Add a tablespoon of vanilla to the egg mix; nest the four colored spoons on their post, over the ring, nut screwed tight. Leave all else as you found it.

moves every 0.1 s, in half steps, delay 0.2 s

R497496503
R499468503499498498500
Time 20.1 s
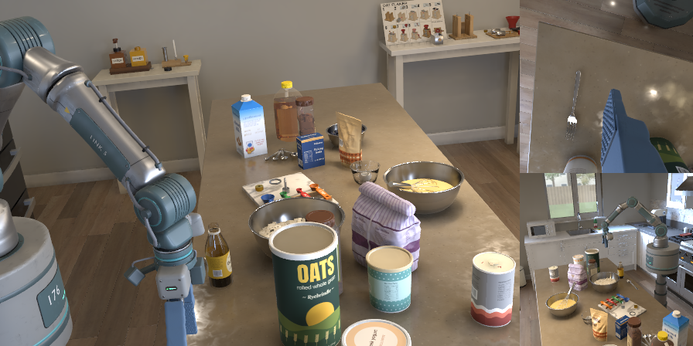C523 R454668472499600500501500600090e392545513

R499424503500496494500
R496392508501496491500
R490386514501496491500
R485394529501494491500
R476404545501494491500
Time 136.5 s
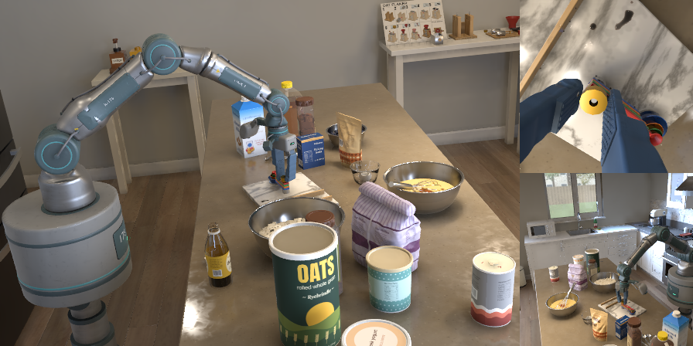C523 R501701708499600500441500581026e422586689

R508498499501612497500
R507498495502612499500
R506498494502612499500
R505498492502612499500
R505498490502612499500
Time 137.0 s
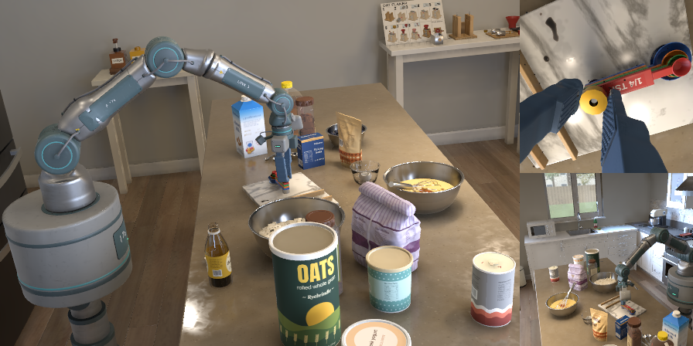C523 R505701709499600500538500592026e424588689

R502498489502610499500
R500498487500610500500
R498498488500612500500
R495498487500612500500
R493498488500610500500
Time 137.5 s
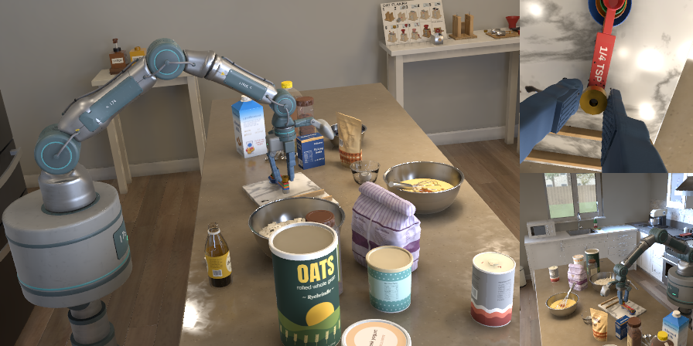C523 R507701706500600500599500515026e425589688

R491498488500610500500
R490498489501612502500
R488498491501604502510
R492498495501566502507
hold
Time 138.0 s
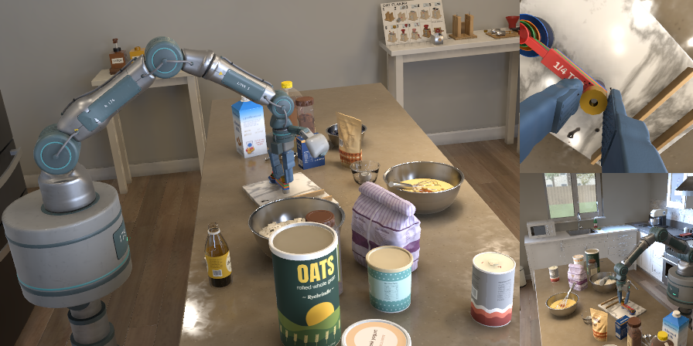C523 R505701703501600500564499423026e424588686

hold
hold
hold
R499498498500486500500
R504498499500468500500
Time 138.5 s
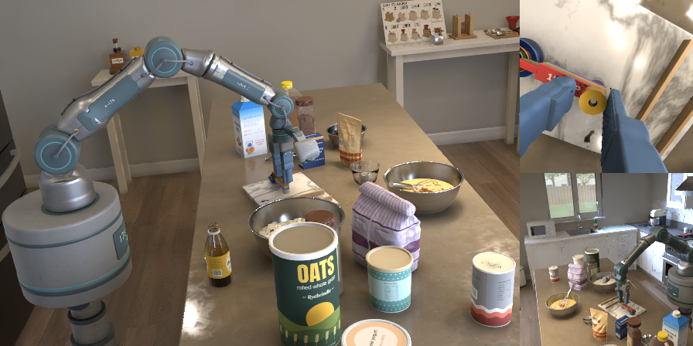C523 R505701702500600500548500412034e424587686

R507496502500438500500
R506496506500410500500
R504498511499396498500
R505496513499392498500
R500496513499392498500
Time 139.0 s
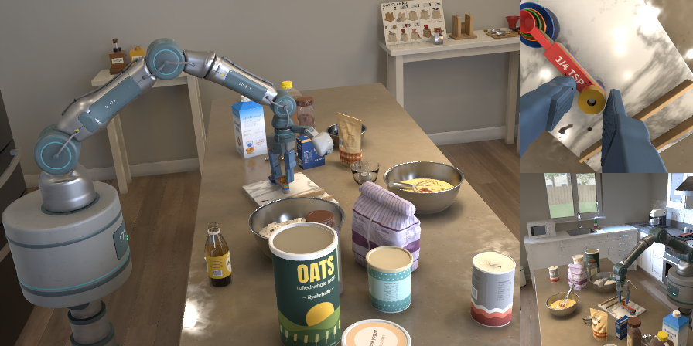C523 R506701703499600500586500449034e425589686

R498498513500394500500
R494498513500394500500
R492498513500394500500
R489496510502394499500
R488496509502394499500
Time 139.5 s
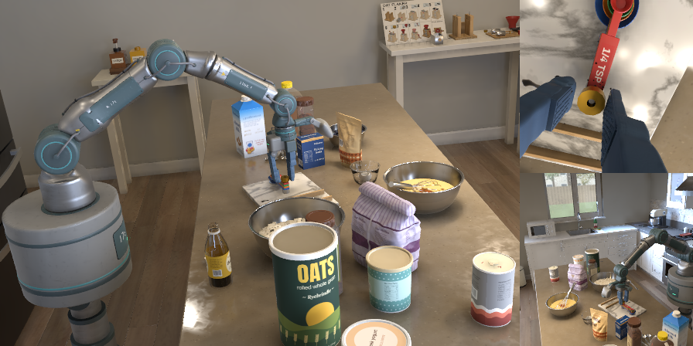C523 R507701707500600499590500544034e425590689

R487496505500394500500
R484496504500394500500
R484498502500394500500
R482498498500394500500
R483498495500394500500
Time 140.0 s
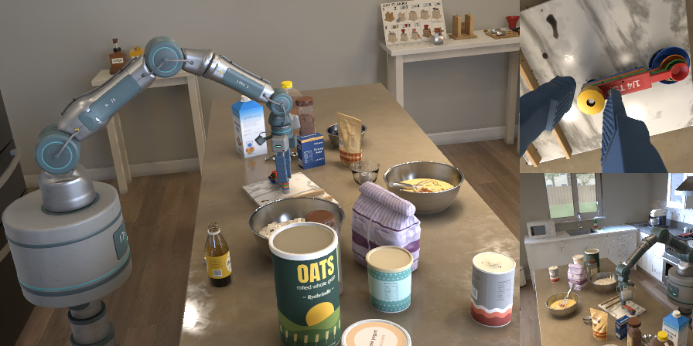C523 R504701709500600500514500599034e424588690

R485496493500394500500
R486496490498394501500
R487498488497394499500
R491498486500394500500
R493496486500398500500
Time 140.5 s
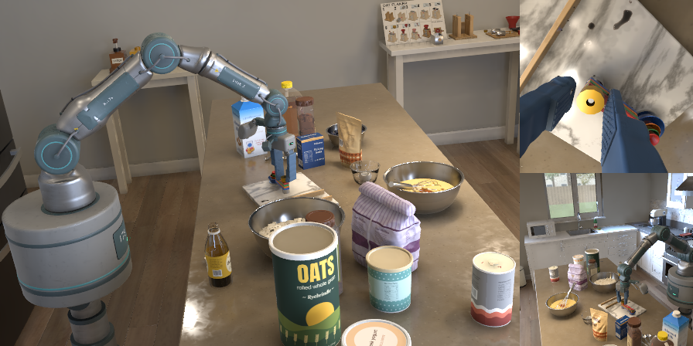C523 R500701708500600500425500566034e422585689

R497498486498424501500
R501498491498454501482
R501498497500478500500
R499496498
hold
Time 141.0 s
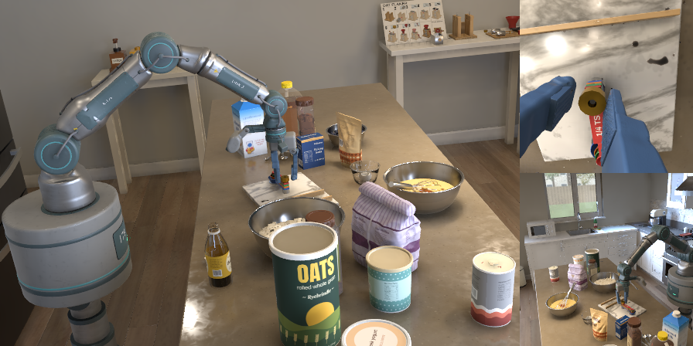C523 R500701706499600500400499503034e422584688

hold
hold
hold
hold
R498496505499546498500
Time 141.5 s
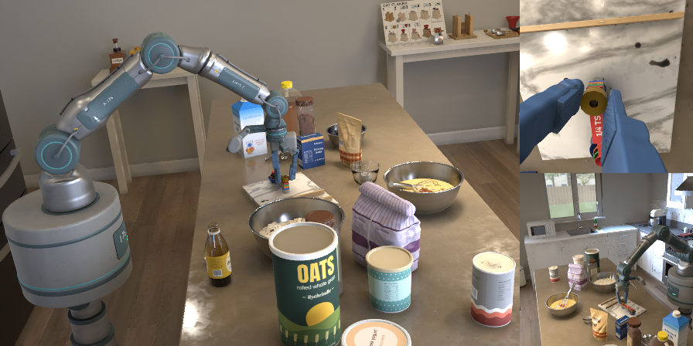C523 R500701706499600501400499502025e422585687

R499496509499594498500
R502496510500614500500
R503496509502614499500
R505496509502614499500
R506496506502614499500
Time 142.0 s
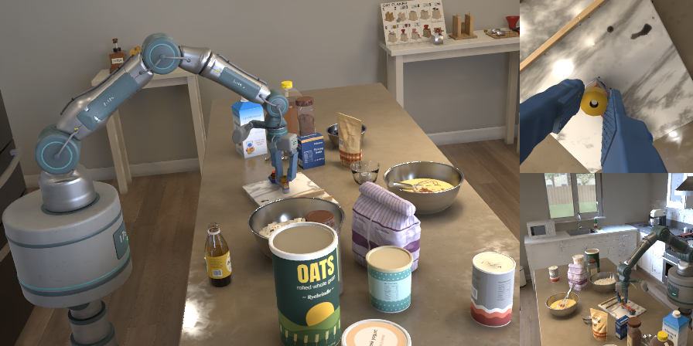C523 R501701707499600500421500562025e422585688

R510496503502614499500
R509496501502614499500
R510496498501612497500
R509496497501612497500
R508496493502614499500
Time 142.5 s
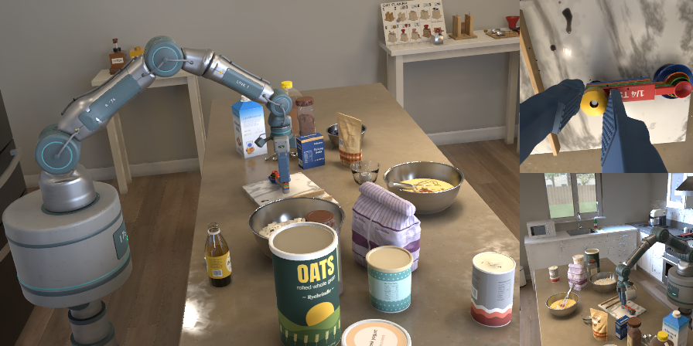C523 R504701709499600500514500599025e424588689

R507496491502614499500
R505496490500614500500
R504496488500612500500
R502496487500612500500
R499496485500614500500
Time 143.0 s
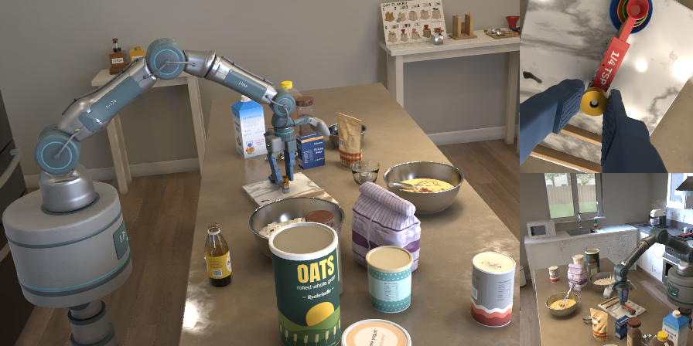C523 R506701707500600500593500537025e425589688

R495496485500614500500
R493496486500612500500
R489496487501612502500
R490496489501606502510
R491496493501568502509
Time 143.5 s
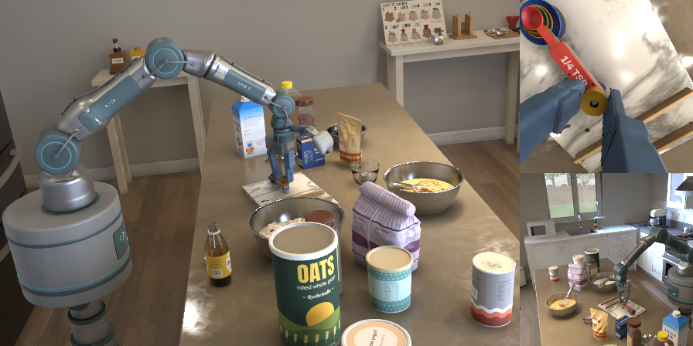C523 R506702704501600500579500438025e425588687

hold
hold
hold
hold
hold
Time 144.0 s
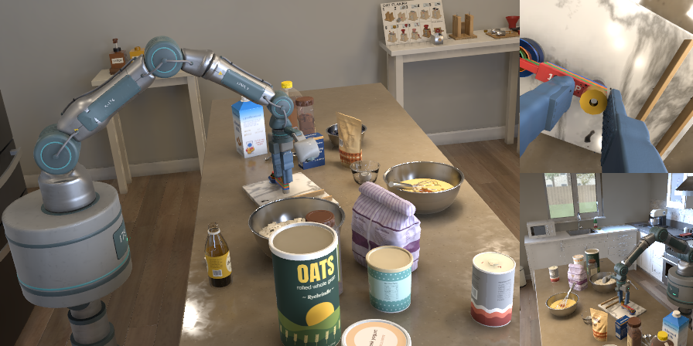C523 R505701703500600500548500412035e424587686

hold
hold
R501498497500488500500
R503498497500468500500
R506498500500440500500
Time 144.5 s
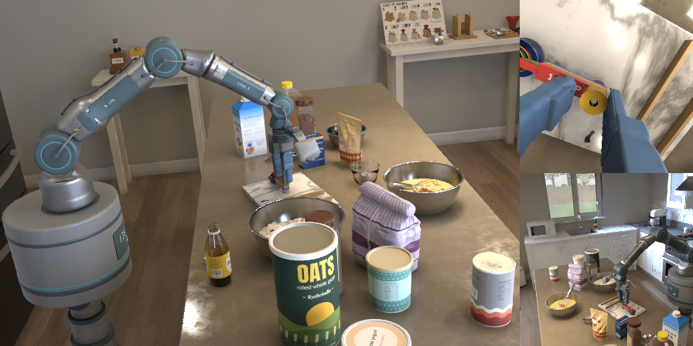C523 R505701703500600500549500413034e424588686

R506496506499414498500
R504496511499402498500
R502496512499400498500
R502498512500400500500
R500498513500400500500
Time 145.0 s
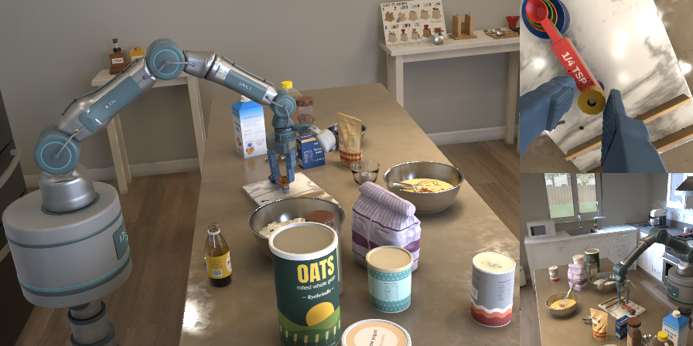C523 R507701704500600499593500463034e425589687

R496498512500400500500
R491496512500400500500
R491496512502402499500
R491496510502406499500
R490498502500428500500
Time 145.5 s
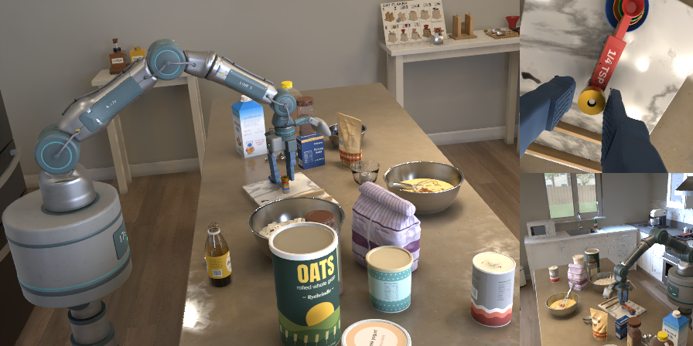C523 R506701708500600499585501552034e425590689

R490498497500454500482
R492496496500480500500
R495496498500494500500
hold
hold
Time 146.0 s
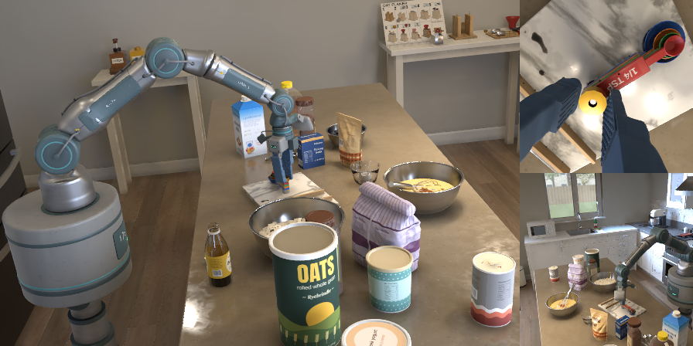C523 R505701708500600500552500586027e424589689

hold
R501496496500538500500
R504496492501574502500
R505496490500590500500
R504496488500590500500
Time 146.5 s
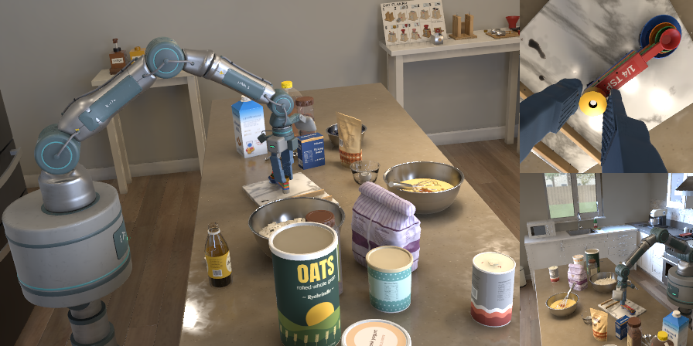C523 R505701708500600500566500576027e424589689

R502496489500588500500
R500496487500590500500
R500496487500592500500
R495498487500586500500
R495498491498554501500
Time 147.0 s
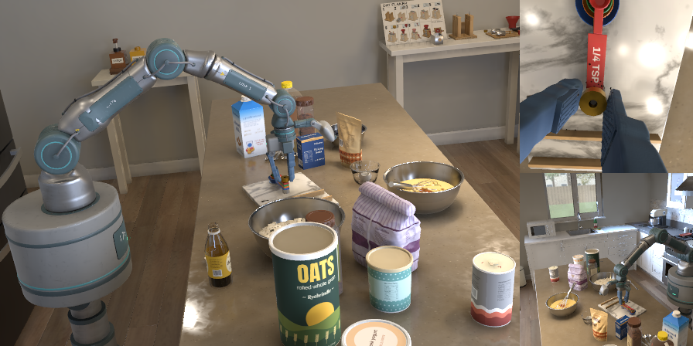C523 R507701706500600501600499504027e425589688

R494498496499522503500
hold
hold
R497496497500514500500
R497496497501528502500
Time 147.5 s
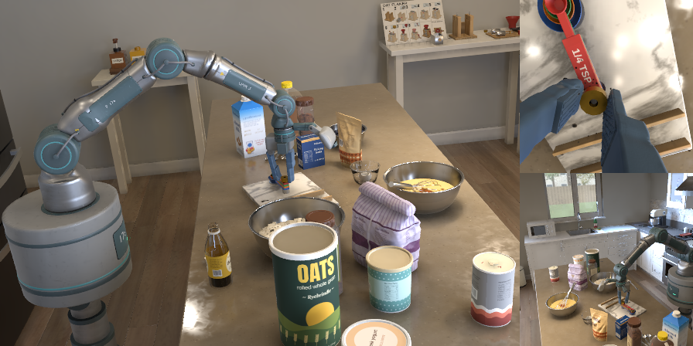C523 R506701704501600500596499472026e425589687

R497498497501522502500
hold
R497496497500500500500
hold
hold
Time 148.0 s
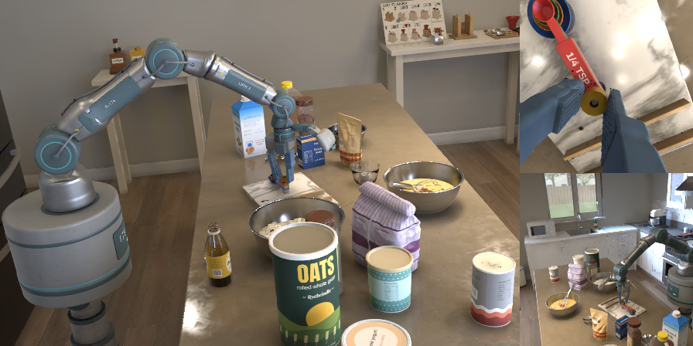C523 R506701704500600500591500459025e425589687

R497496499500500500512
hold
hold
hold
R497498499
